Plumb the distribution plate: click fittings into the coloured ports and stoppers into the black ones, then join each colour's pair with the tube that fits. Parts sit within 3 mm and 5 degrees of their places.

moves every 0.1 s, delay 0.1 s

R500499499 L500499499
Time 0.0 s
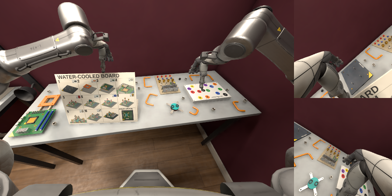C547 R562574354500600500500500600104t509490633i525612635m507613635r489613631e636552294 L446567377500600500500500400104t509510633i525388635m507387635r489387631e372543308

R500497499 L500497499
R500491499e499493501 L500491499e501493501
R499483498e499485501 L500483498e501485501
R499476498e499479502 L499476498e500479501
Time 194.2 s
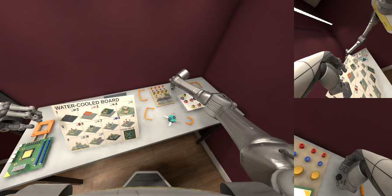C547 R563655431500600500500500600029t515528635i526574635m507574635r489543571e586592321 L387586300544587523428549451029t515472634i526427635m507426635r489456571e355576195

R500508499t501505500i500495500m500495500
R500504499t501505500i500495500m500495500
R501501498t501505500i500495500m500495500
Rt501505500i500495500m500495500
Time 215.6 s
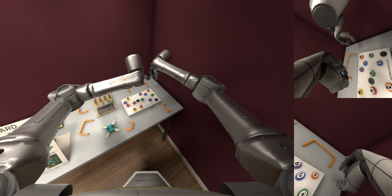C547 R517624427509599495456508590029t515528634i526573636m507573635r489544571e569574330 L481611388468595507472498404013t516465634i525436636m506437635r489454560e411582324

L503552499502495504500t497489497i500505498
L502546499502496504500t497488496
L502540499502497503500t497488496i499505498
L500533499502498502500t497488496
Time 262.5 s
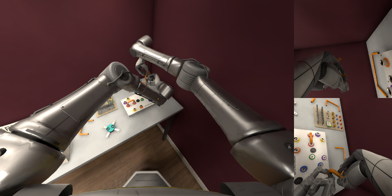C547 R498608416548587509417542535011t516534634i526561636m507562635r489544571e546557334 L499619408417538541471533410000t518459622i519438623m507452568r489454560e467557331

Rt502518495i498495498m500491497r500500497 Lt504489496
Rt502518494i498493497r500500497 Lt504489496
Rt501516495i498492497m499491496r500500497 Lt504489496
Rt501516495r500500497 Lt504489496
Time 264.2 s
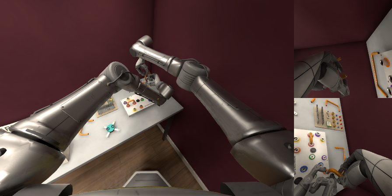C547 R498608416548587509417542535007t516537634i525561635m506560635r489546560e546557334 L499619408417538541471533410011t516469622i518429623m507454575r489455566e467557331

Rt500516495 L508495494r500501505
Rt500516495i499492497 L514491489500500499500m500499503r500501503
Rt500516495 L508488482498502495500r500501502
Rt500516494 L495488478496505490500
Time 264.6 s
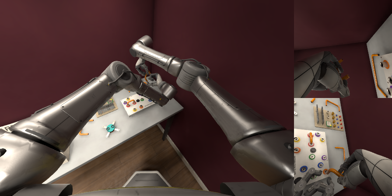C547 R498608416548587509417542535007t516537634i525561635m506560635r489546560e546557334 L503617405418539541471533410012t516469622i518429623m507453579r489456570e469557330

Rt500516495 L475492480495507487500e451473512
Rt500516495 L460498485494506485500e440476510
Rt500516495 L453501488494506484500e432482505
Rt500516495i499493498 L453502488494507484500e428485500
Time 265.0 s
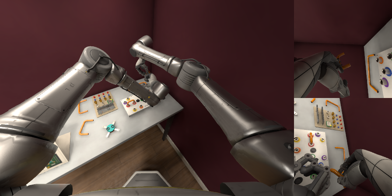C547 R498608416548587509417542535007t516537634i525561635m506560635r489546560e546557334 L493616398431557545468532411012t516469622i518429623m507453580r489457571e450546335

Rt499516495 L453502488493507485500e430487494
Rt499516494 L454502488493507485500e431490488
Rt499516494 L453503488493507484500e427494481
Rt499516494 L453502489494507484500e428496475
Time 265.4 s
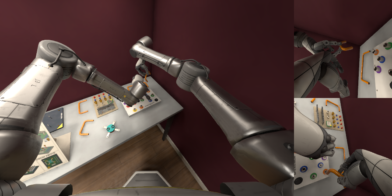C547 R498608416548587509417542535007t516537634i526561636m506560635r489546560e546557334 L474618394452575545466531412012t516469622i518429623m507453580r489457571e420540333

Rt499516495 L453503489494507485500e431498470
Rt499516495 L453503489493507485500e434497465
Rt499516495 L454503489493507484500e440499461
Rt499516494 L454504488494507484500e442503456
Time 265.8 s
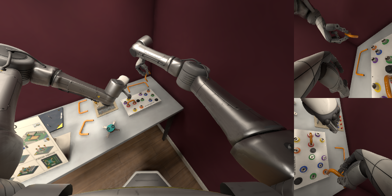C547 R498608417548587509417542535007t516537634i526561636m506560635r489546560e547557334 L453620389478589541463531412012t516469622i518429623m507453580r489457571e384537317

Rt499516494 L454504489494507484500e448505454
Rt499516494 L454503490494508484500
Rt499516495 L457503490494507485500
Rt499516495 L461504490494506487500
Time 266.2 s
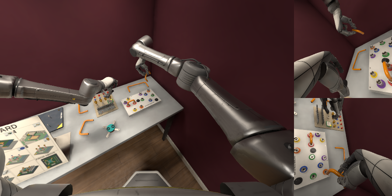C547 R499608417548587509417543535007t516537634i526561636m506560635r489546560e547557334 L437621386500594535461532414012t516469622i518429623m507453580r489457571e368539302

Rt499516495 L470503492496505490500
Rt499516495 L479501494497504493500
Rt499516495 L488500497498502496500
Rt499516495
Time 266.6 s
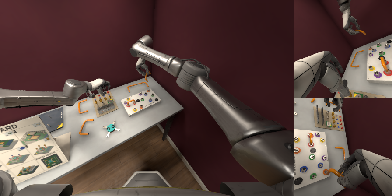C547 R499608417548587509417543535007t516537634i526561636m506560635r489546560e547557334 L426623383515595529460532414012t516469622i518429623m507453580r489457571e358544287

Rt499516494 L501499499
Rt499516494
Rt499516494
Rt498515495
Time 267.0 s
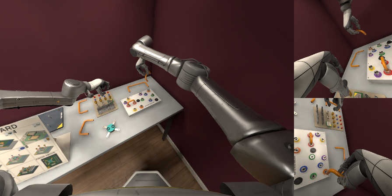C547 R499608417548587509417543535007t516537634i526561636m506560635r489546560e547557334 L426623383515595529460532414012t516469622i518429623m507453580r489457571e357544287

Rt498515495
Rt498515495 L502499499
Rt498515495
Rt498515495i499493497
Rt498515495
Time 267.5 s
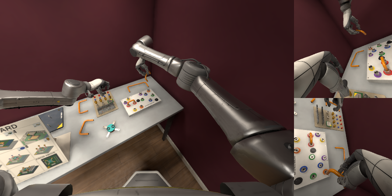C547 R499608417548587509417543535007t516537634i526561636m506560635r489546560e547557334 L426623383515595528460532414012t516469622i518429623m507453580r489457571e357544287

Rt498516495
Rt498516495 L503500503500501500500
Rt498516495i498494498 L506503510499504500500
Rt498516495 L509507518498506501500
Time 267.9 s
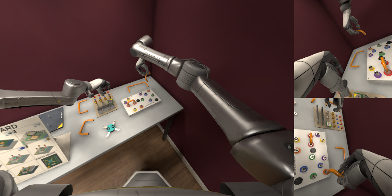C547 R499608417548587509417543535007t516537634i526561635m506560635r489546560e547557334 L427624385516595527458532415012t516469622i518429623m507453580r489457571e358545289

Rt498516495 L511509524497508501500
Rt498515495 L511508523498508501500
Rt498515495 L509506518499507501500
Rt498515495 L506503510499504500500
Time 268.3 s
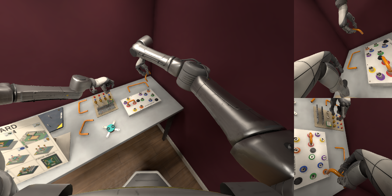C547 R499608417548587509417543535007t516537634i525561635m506560635r489546560e547557334 L431627393517596522449528419012t516469622i518429623m507453580r489457571e363548296

Rt498515495 L503500503
Rt498515495
Rt498515495
Rt498515495
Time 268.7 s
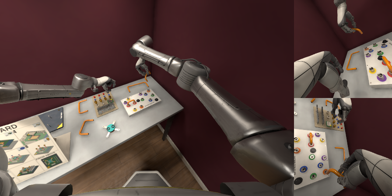C547 R499608417548587509417543535007t516537634i525561635m506560635r489546560e547557334 L432628395518596521447528420012t516469622i518429623m507453580r489457571e366549299

Rt498515495 B499503500
Rt498515495 B497510500
Rt497515495 B495521500
Rt497515495 B492533500
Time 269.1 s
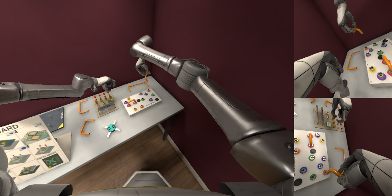C547 R498608416548587509417542535007t516537634i525561635m506560635r489546560e546557334 L431628395518596521447528420012t516469622i518429623m507453580r489457571e365549299

Rt497515495 B490543500
Rt497515495 B488550500
Rt497515495 B486555500
Rt497515495m500491496 B485558500
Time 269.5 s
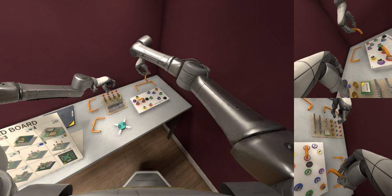C547 R498608416548587509417543535007t516537634i525561635m506560635r489546560e547557334 L432628395518596521447528420012t516469622i518429623m507453580r489457571e365549299

Rt497515495 B486558500
Rt497515495 B487556500
Rt497515495m499491495 B488550500
Rt497515495 B489544501
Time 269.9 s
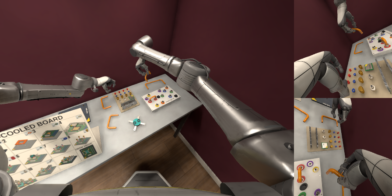C547 R499608417549587509417543535007t516537634i525561635m507560635r489546560e548557334 L432628396518596521447528420012t516469622i518429623m507453580r489457571e367550299

Rt497515495 L503498500 B491535501
Rt497515495 B494525500
Rt497515495 B497513500
Rt497515495
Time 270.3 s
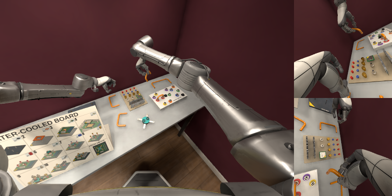C547 R500608417549587509417543536007t516537634i525561635m507559635r489546560e550557335 L433628396518596522447528420012t516469622i518429623m507453580r489457571e368549300

Rt497515495
Rt497515495
Rt497515495
Rt497515495
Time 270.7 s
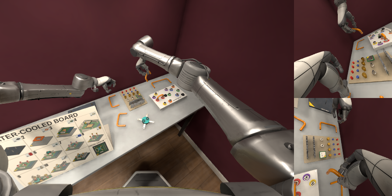C547 R499608417548587509417542535007t516537634i525561635m507559635r489546560e546557334 L432628396518596521447528420012t516469622i518429623m507453580r489457571e365549299

Rt497515495
Rt497515495
Rt497515495
Rt497515495
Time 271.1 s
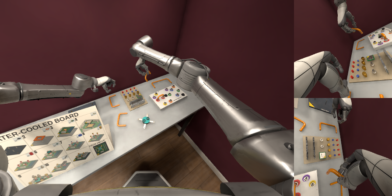C547 R499608417548587509417543535007t516537634i525561635m507559635r489546560e547557334 L432628396518596521447528420012t516469622i518429623m507453580r489457571e366550299

Rt497515495
R503499499501502500500t497515495
R507500501501505501500t497515495i500494498
R512502505502509502500t497515495
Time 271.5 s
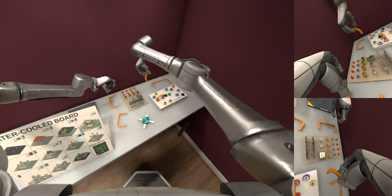C547 R499608417549587509418542538007t516537634i525561635m507559635r489546560e547557334 L432628396518596521447528420012t516469622i518429623m507453580r489457571e366550299

R516504508503514503500t497515495
R519504510504517503500t497515495m499490495
R520504510504517504500t497515495i498495498
R520504510504517504500t497515495
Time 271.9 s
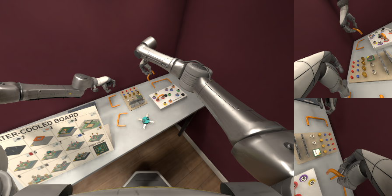C547 R506610421546589502426537556007t516537634i526561635m507559635r489546560e550559334 L432628396518596521447528420012t516469622i518429623m507453580r489457571e365550299

R520505510505517503500t497515495
R520504510505517503500t497515495
R520504510504517503500t497515495i499494498
R520505509504517503500t497515495
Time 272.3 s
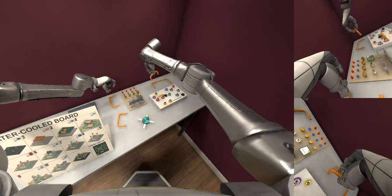C547 R514612426541591497441529576007t516537634i525561635m507559635r489546560e554562334 L432628396518596521447528420012t516469622i518429623m507453580r489457571e365550299

R521505506504517503500t497515495
R522505504504517503500t497515495
R523505503505518503500t497515495
R524505501505518503500t497515495
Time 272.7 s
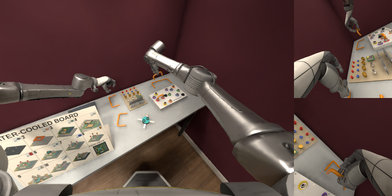C547 R522615429535593492462522590007t516537634i526561635m507559635r489546560e557564334 L432628396518596521447528420012t516469622i518429623m507453580r489457571e365550299

R523505499504517503500t497515495
R523505498504517503500t497515495e512506498
R523505497504517504500t497515495i499495498
R524505497504517504500t497515495
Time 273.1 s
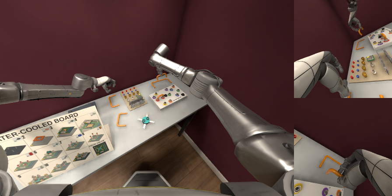C547 R532618430528595489486515598007t516537634i526561635m507559635r489546560e564569332 L432628396518596521447528420012t516469622i518429623m507453580r489457571e365550299

R523506496504517503500t497515495
R523506494504517503500t497515495
R522506492503517503500t497515495
R522505491503517503500t497515495
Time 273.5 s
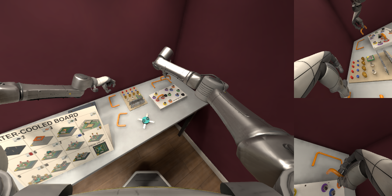C547 R541621428520597489511509599007t516537634i526561635m507559635r489546560e572573331 L432628396518596521447528420012t516469622i518429623m507453580r489457571e365550299

R521504489504517503500t497515495
R520505487504517503500t497515495
R520505486503518503500t497515495
R519504486503518503500t497515495
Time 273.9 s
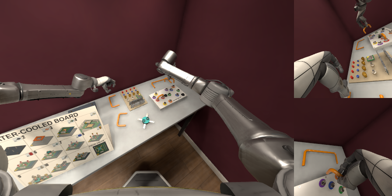C547 R550623423511599491540504592007t516537634i526561635m507559635r489546560e580580327 L431628396518596521447528420012t516469622i518429623m507453580r489457571e365550299

R519504486504517503500t497515495e511509494
R519505485504517503500t497515495e511509493
R519505485503517503500t497515495e509509493
R518507486503517504500t497515495
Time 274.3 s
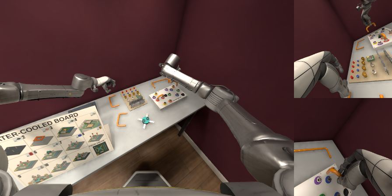C547 R557626418505600494559502580007t516537634i526561635m507559635r489546560e585584324 L431628396518596521447528420012t516469622i518429623m507453580r489457571e365550299

R516510487503517503500t497515495
R514513489503517503500t497515495
R510515492503515503500t497515495
R506516495502512502500t497515495
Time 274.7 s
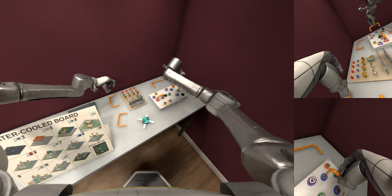C547 R563631413498600500579502561007t516537634i526561635m507559635r489546560e588590320 L431628396518596521447528420012t516469622i518429623m507453580r489457571e365550299

R503516496501508501500t497515495
R502512498501504500500t497515495
R501505499501501500500t497515495
Rt497515495
